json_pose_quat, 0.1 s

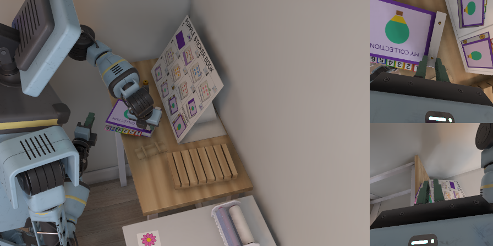R 341 108 889, 67 74 3, 5 -8 100, 12. L 510 -16 866, 27 22 -94, 64 -77 0, 21. Base. Camera -68 -1040 2154, 40 55 -73, 83 -55 4
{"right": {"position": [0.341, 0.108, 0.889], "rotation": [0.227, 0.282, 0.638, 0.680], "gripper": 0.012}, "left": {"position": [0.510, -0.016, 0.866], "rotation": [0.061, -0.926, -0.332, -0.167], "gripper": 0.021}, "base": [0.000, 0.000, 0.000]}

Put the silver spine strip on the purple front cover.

{"right": {"position": [0.342, 0.108, 0.889], "rotation": [0.228, 0.282, 0.637, 0.680]}, "left": {"position": [0.510, -0.016, 0.861], "gripper": 0.013}}
